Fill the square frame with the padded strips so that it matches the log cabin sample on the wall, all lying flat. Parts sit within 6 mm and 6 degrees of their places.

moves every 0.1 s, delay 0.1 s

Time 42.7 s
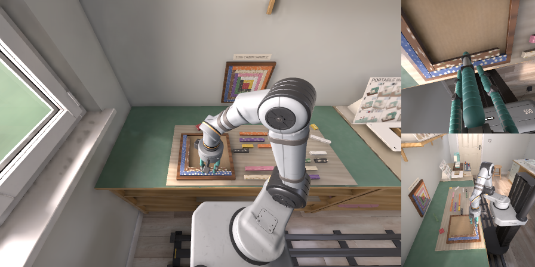C551 R511663330500600500586500550048e545546306 E500550

R549498496
R557499495
R560500495e538498476
R561500495e536502473
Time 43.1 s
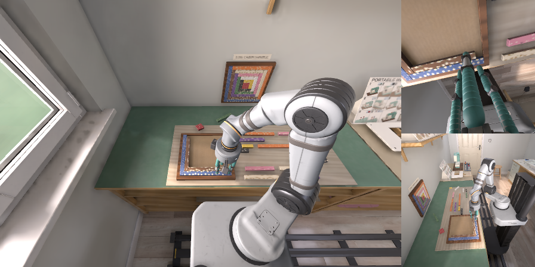C551 R531662328499600500586501550048e558543300 E500550

R561500494e531501476
R560500495500499500500e529499478
R560500496
R562500495
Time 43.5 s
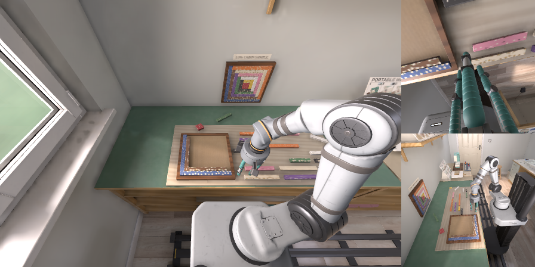C551 R557662326499600500586501551048e572544290 E500550

R561500496
R561500496
R562500496
R562500497
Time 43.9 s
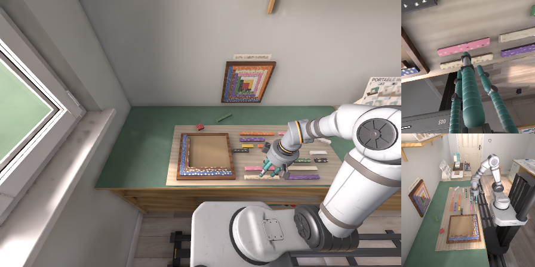C551 R584662324498600500586501551048e583544285 E500550

R562501497
R562503497501500498500
R559504497
R554506497
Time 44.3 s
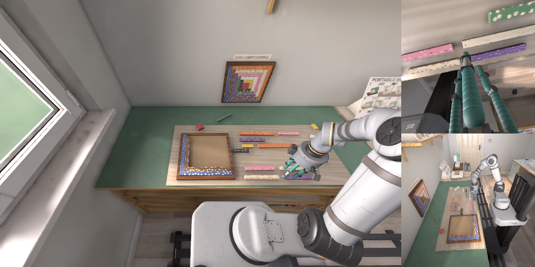C551 R611663322499600500586501551048e594546284 E500550

R543507499500500499500
R529507500
R516505501
R506503501
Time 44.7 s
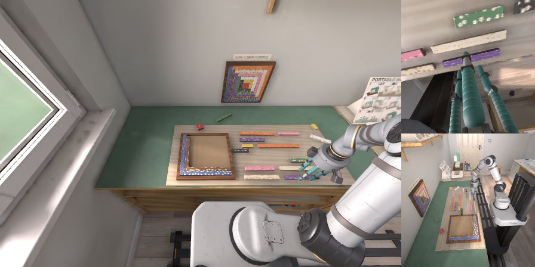C551 R629666320498600500586501552048e604550286 E500550

hold
hold
hold
R499506500
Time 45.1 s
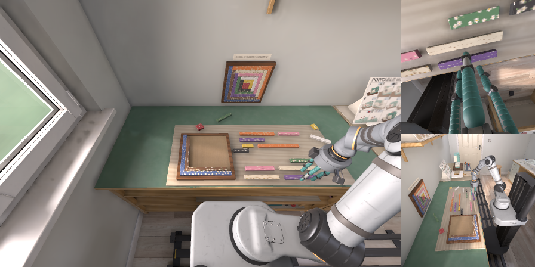C551 R631666320500600500586500551048e605551286 E500550

R499511500500499500500
R499511500
R500507500500500500479
hold
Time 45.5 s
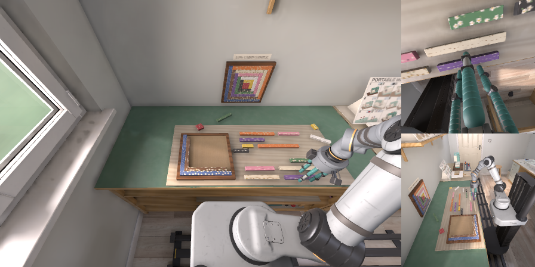C551 R630670320499600500585500552048e606552288 E500550

R500501500
hold
hold
hold
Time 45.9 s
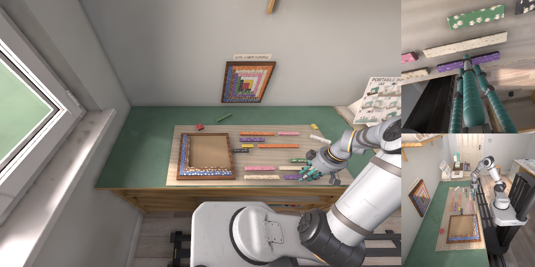C551 R630671320500600500585500552033e607553288 E500550

hold
R500500500500500500492
R500499500
R500491500
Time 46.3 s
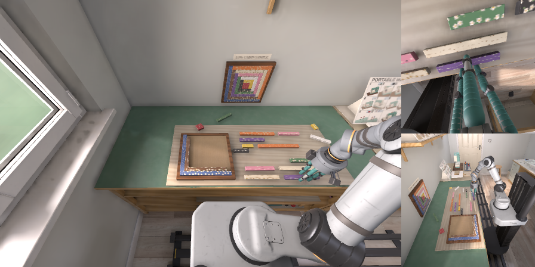C551 R630671320500600500585500552032e607553288 E500550

R499482500
R494479502500498500500
R486482504500494500500
R471486507500490500500
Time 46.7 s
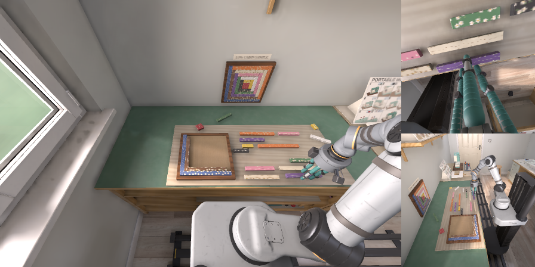C551 R630666320500600500585500552032e604550286 E500550

R459489510500486500500
R449493513500483500500
R444497514499482501500
R442500515499482501500
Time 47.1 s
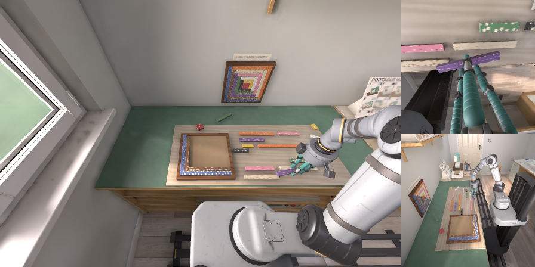C551 R613659325501600501573499568032e594545285 E500550

R442500515500482501500
R442500515500482501500
R442500514500482501500
R442500515500482501500
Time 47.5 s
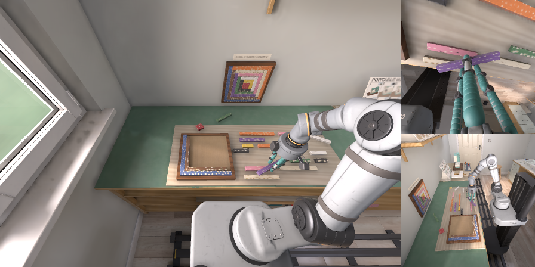C551 R588659332501600501552499586032e583544289 E500550

R442500515500481501500
R441500516499481501500e477505519
R442501516499482501500
R442501515500482502500
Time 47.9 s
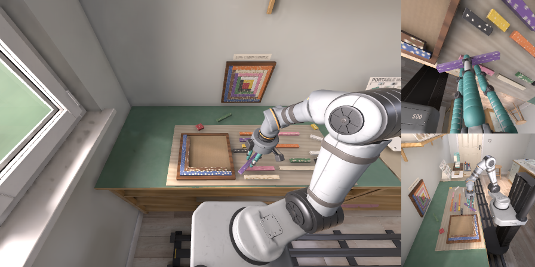C551 R562659338501600500526500597032e573544297 E500550

R442500516501482502500
R442499516501482501500
R441500515500482501500
R441500516500482501500
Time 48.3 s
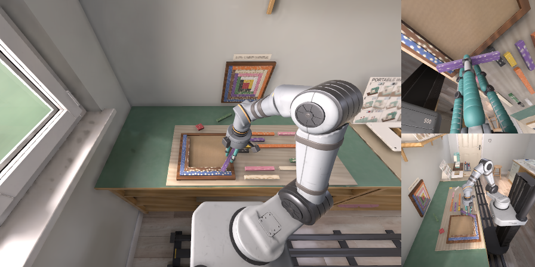C551 R537659345500600500499500600032e560547306 E500550

R442500516500482501500
R442501516501481501500
R443502515501482501500
R447503514501484500500
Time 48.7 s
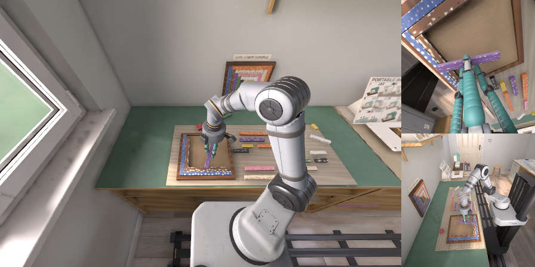C551 R511659352500600500471500596032e544551316 E500550

R453504512501485501500
R467505509501489501500
R481504506501494501500
R492502503
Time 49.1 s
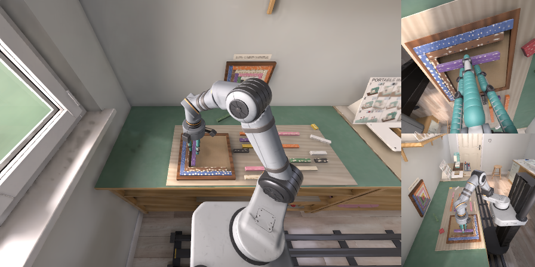C551 R492661357501600500452500588032e530556323 E500550

R498501501500499501500
R500500500
hold
R500501500
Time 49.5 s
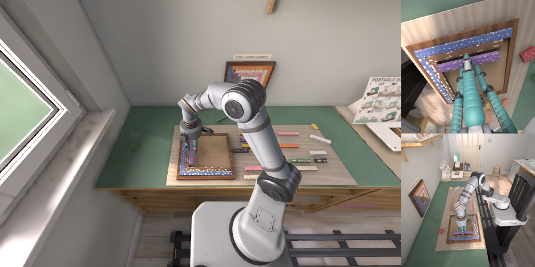C551 R490662358500600500449500586032e528557324 E500550

R501506501
R502511501
R501511500
R498509498
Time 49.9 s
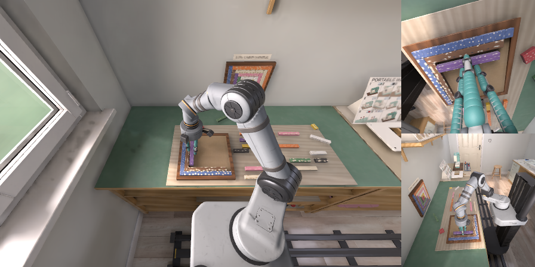C551 R490664358500600500449500586032e528558325 E500550

R497505496
R496502496
R497500497
hold
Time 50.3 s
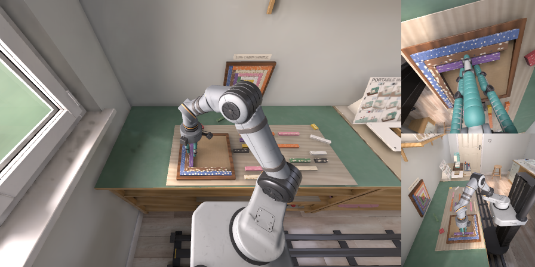C551 R489667357500600500450500586032e526559325 E500550

hold
R499500500500500500513
hold
hold
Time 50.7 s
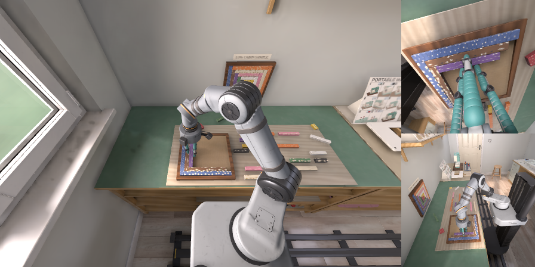C551 R488667356500600500450500586033e526559325 E500550

hold
R501499500
R501494500
R502488500500501500503
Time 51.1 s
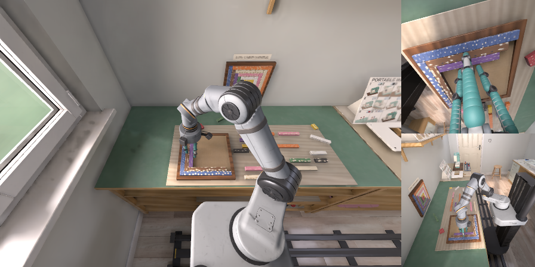C551 R488667356500600500450500586045e526559325 E500550

R506490502500504500500e507498498
R515495504499508500500e512500500
R529498508499515500500
R542498511500522500500
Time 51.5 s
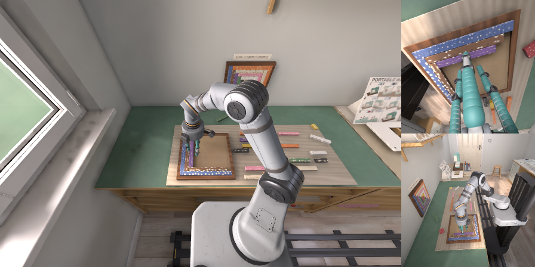C551 R493663358500600500458500591048e530557324 E500550

R552499513500526500500
R557500515500528500500
R559500516500528499500
R559500516500528499500
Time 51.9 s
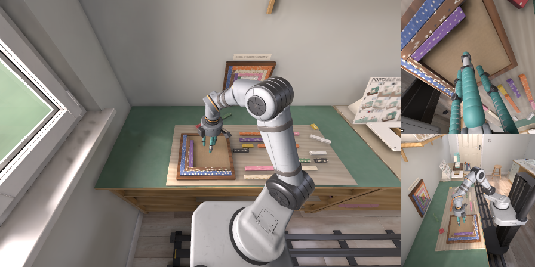C551 R516663364499600500496500600048e543555324 E500550

R559500515500528499500
R559500515500528500500
R560500516500529500500
R560500516500529499500e531506504
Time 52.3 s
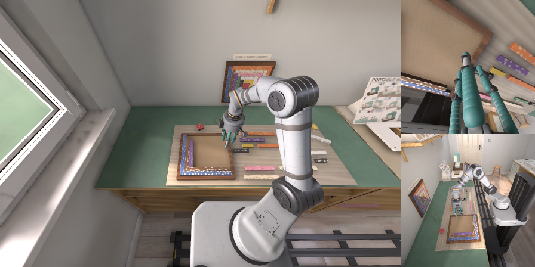C551 R542662370499600500538500593048e558554324 E500550

R558501516500528499500
R558503515500528499500
R554505515500526499500
R546507513500522499500
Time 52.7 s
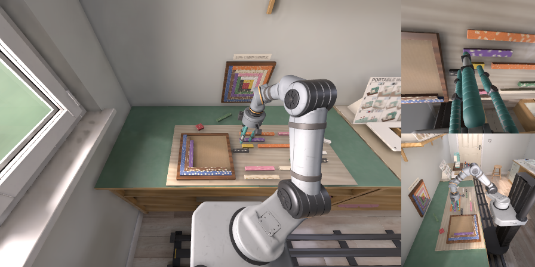C551 R565663376499600500570501572048e571557327 E500550

R534507509501516499500
R521506506501510499500
R509503503
R501501501500501500500
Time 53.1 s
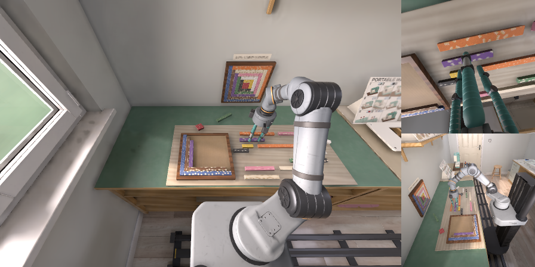C551 R581666380500600500586500551048e579560330 E500550

R499500500
R500500500
R500501500
R499506501
R499511501
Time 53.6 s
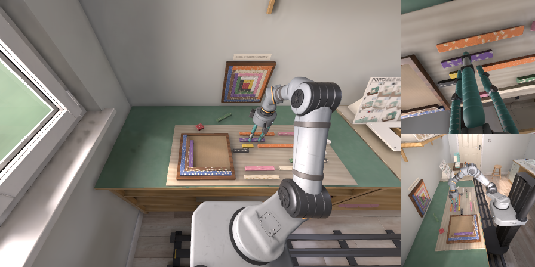C551 R581666380500600500586500551048e579560330 E500550

R499511501
R500508500500500500479
hold
R500501500
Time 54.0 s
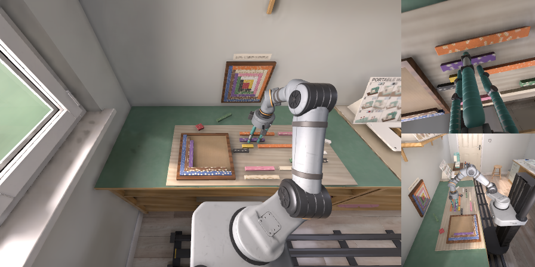C551 R581670381500600500586501551046e579562332 E500550

hold
hold
hold
R500500500500500500491
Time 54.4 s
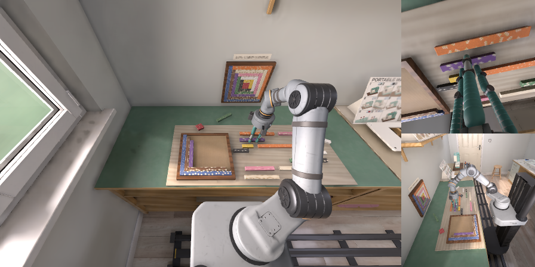C551 R581671381500600500586500551033e579562332 E500550

hold
R500498500
R500490500
R499482500
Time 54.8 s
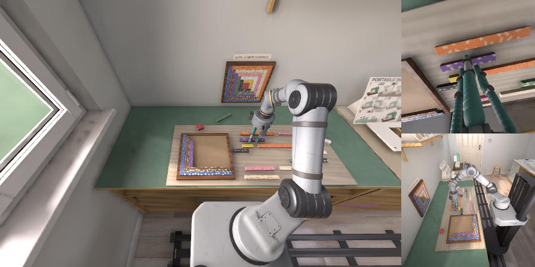C551 R581670381500600500586501551032e579562332 E500550

R494480496
R487483492
R474486484
R463489477
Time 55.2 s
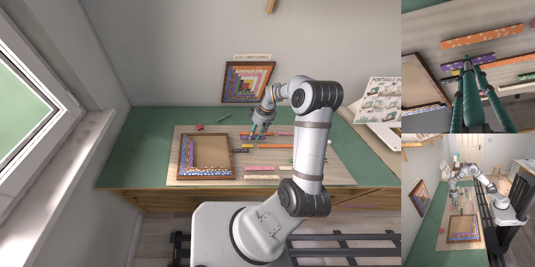C551 R578663379500600500586500551032e577558328 E500550

R454493471
R450497468e479489480
R448499467499500500500e478492481
R448500467e478493483
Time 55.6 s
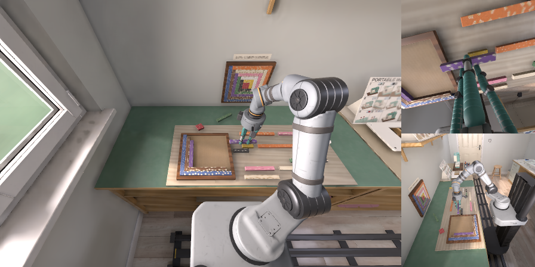C551 R559659368500600501586499551032e569552319 E500550

R448500467e478493485
R447501467e478494486
R447501468e477497489
R449502468
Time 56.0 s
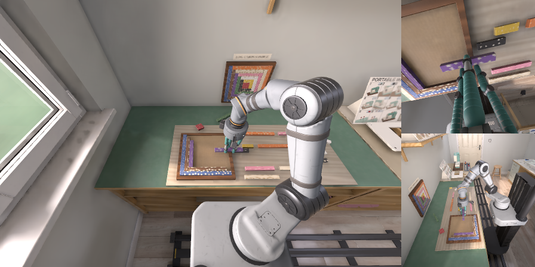C551 R536659353500600501586499551032e559549312 E500550

R452503470
R458504474
R470505481
R482505489
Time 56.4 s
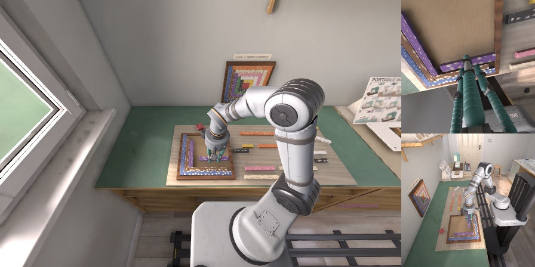C551 R515661341500600501586500551032e548548309 E500550

R492503496
R498501499500500500500
hold
hold
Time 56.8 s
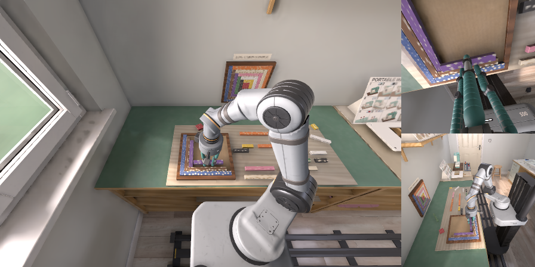C551 R510662338500600500586500551032e545549309 E500550

R500505499500501500500
R500510498
R499511498
R498509498
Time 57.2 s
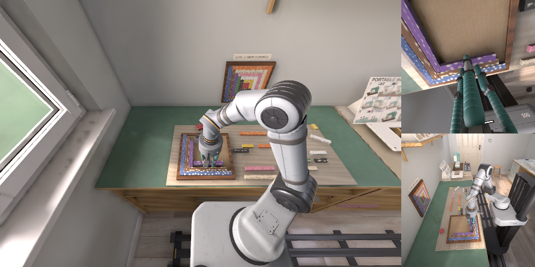C551 R510664337500600500586500550032e544550309 E500550

R497505496
R496501495
R497500497
hold
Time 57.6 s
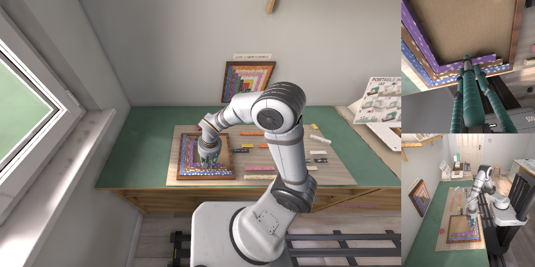C551 R509667336500600500587500550032e542551309 E500550

R499500500500500500500
hold
hold
R499500500500500500513
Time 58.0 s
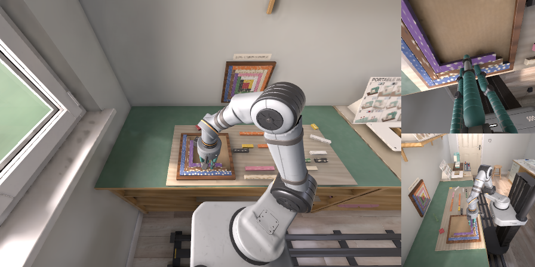C551 R509667336500600501586500550032e542551309 E500550

hold
hold
hold
hold
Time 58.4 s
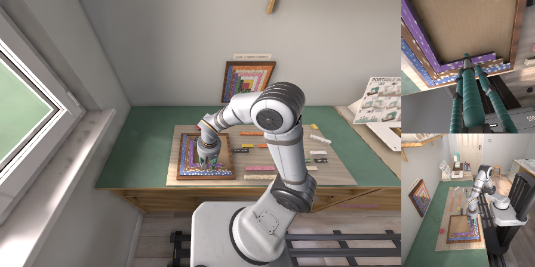C551 R509667336500600501586500550044e542551309 E500550

hold
hold
R501494500
R501488501500500500462
R502488506500499500500
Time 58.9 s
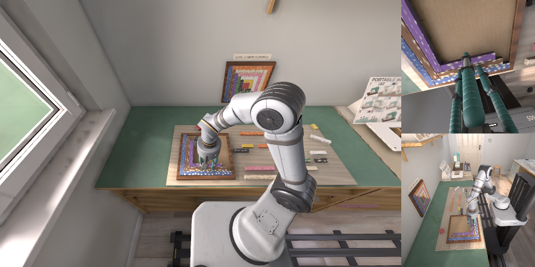C551 R509666335500600501586500550045e543550309 E500550

R504492514500498500500
R508495528501495499500
R512496540502492498500
R515498550502491499500
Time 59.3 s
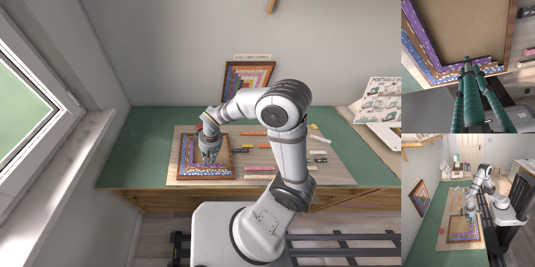C551 R511662342500600501584499553022e545549311 E500550

R517499556503491499500
R518500558503491499500
R517500559504490499500
R517501558504490499500
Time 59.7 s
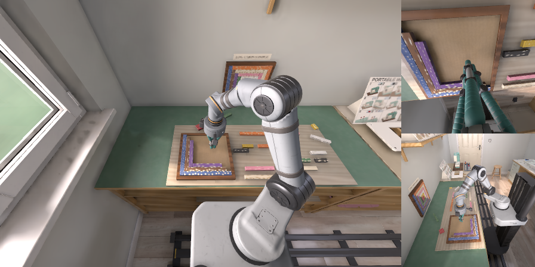C551 R518661365502600504576496564004e545553322 E500550

R517500557504490499500e504517528
R517501558504490499500e504521530
R518503559504491499500
R517506559505491499500
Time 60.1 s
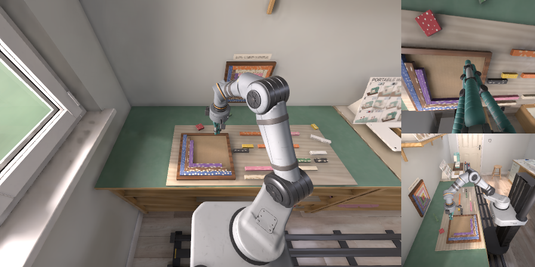C551 R525661387502600507567493574004e547561336 E500550

R516507559505490500500
R516508559504490500500
R517509558504491500500
R515511554505491500500
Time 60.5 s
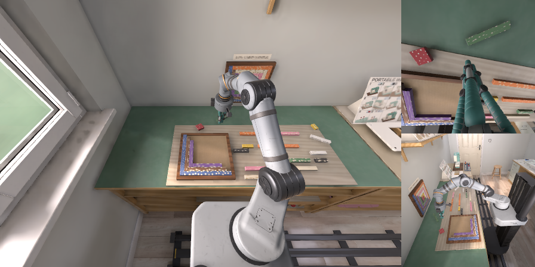C551 R534664415501599512555489583004e548572352 E500550

R513510548505492500500
R509509535504494500500
R505509522
R501506511502499499500
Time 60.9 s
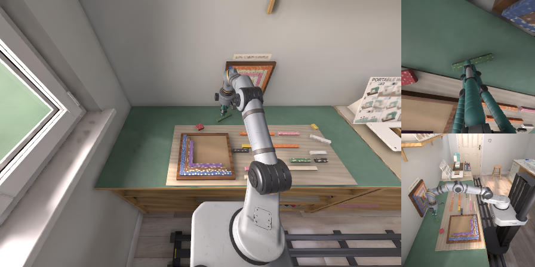C551 R539668433500599515546486588004e548586364 E500550

hold
hold
hold
R501500504
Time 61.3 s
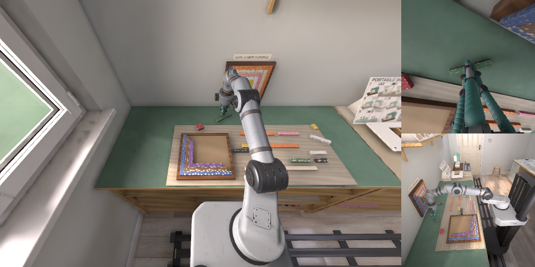C551 R540670436500599517544485589004e547589366 E500550

R501500508
R500501509
R500503508
R500507505
